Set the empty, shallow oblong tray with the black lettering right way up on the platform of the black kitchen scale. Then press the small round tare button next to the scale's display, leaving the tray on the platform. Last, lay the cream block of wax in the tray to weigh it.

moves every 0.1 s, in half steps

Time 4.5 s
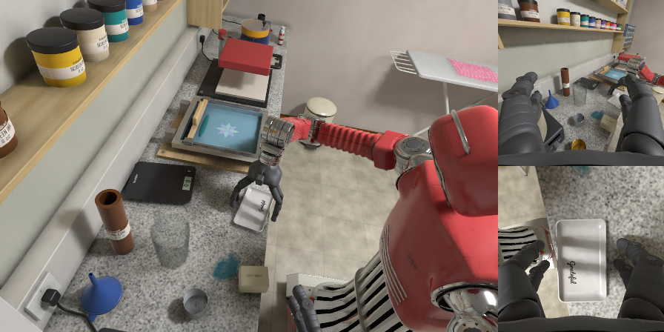C546 R526675380488591461405500530108t518438646i518562647m482562647r482438647e573661463 L515602279446507584584500554126t518574647i518426647m482426647r482574647e584670216

R501508498
hold
hold
hold
Rm500487502r500513502
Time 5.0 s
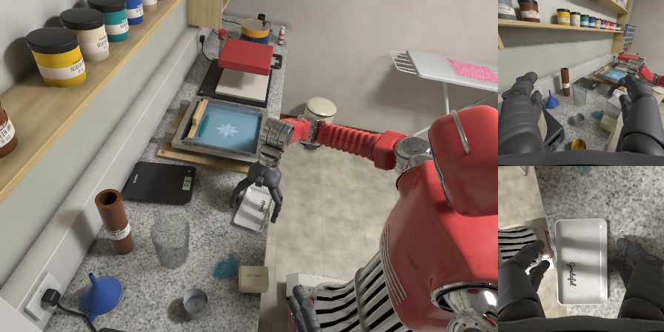C546 R526676380488591461405500530108t518438646i518562647m482562647r482438647e574662463 L515602278446507584584500554126t518574647i518426647m482426647r482574647e584670216

Rm500484502r500516502
Rm500484502r500516502
Rm500484500r500516500
Rm500484500r500516500
hold
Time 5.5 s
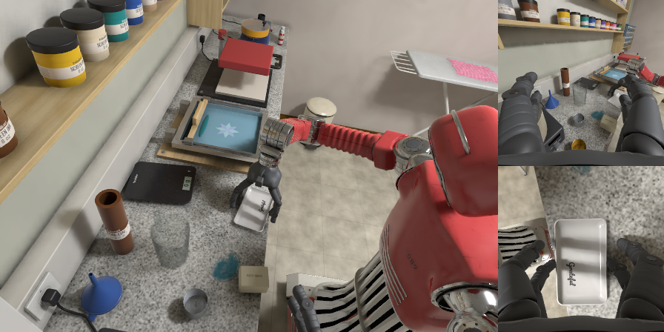C546 R526676380488591461405500530108t518438646i518562647m482550648r482450648e574662463 L515602278446507584584500554126t518574647i518426647m482426647r482574647e584670216

hold
hold
hold
R503488499
R503476499
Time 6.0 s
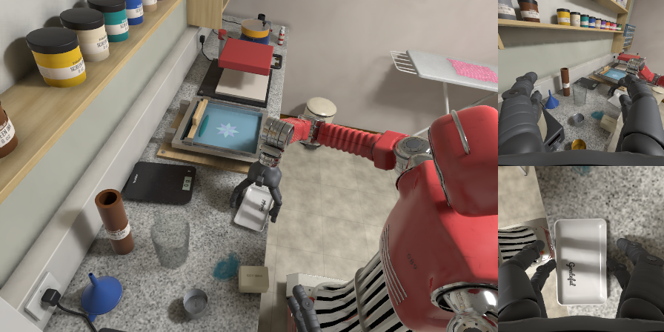C546 R526675380488591461405500530108t518438646i518562647m482550648r482451648e573661463 L515602279446507584584500554126t518574647i518426647m482426647r482574647e584670216

R501460498
R500452500
R500458500
R502468501
R503482499
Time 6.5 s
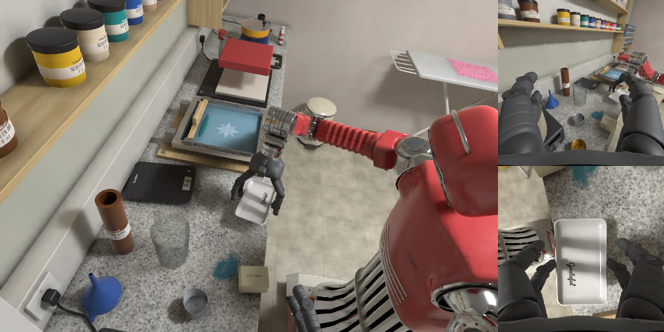C546 R526666381488591461405500530108t518438646i518562647m482550648r482451648e570657461 L515602278446507584584500554126t518574647i518426647m482426647r482574647e584670216

hold
hold
hold
R491496504500506500500
R477496507500512500500
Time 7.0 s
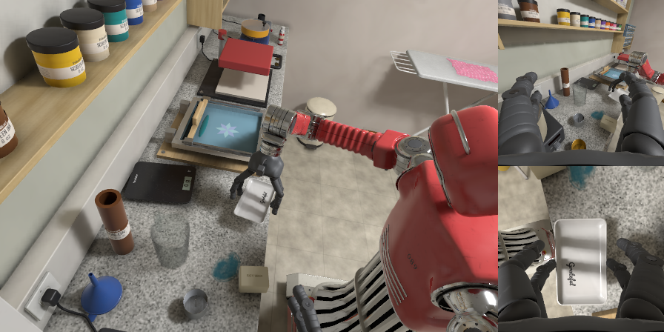C546 R524666381487591462405500533108t518438646i518562647m482550648r482451648e570656461 L515602278446507584584500554126t518574647i518426647m482426647r482574647e584670216

R458494511500522500500
R441494515500530500500
R433494516500536500500
R429494519500538500500
R429494519502538501500
